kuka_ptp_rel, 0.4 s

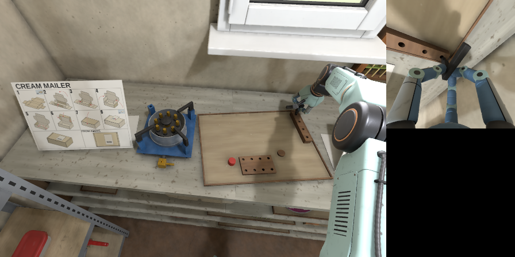R joints 4 62 46 5 44 -29, 769 -37 918, 38 3 -93, 86 37 36, 8, tips 0 -18 146, 7 7 142, -6 7 142. Torso joints 302. Base. Camera 40 234 1545, 56 20 -81, 33 -94 0

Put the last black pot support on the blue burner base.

PTP_REL {A1 -3.90, A2 -8.59, A3 6.47, A4 -3.07, A5 7.86, A6 -10.77}
GRIP(0.0)
SET_thumb({thumb_x 0.0, thumb_y 1.3, thumb_z -0.2})
SET_index({index_x -1.4, index_y -0.6, index_z -0.6})
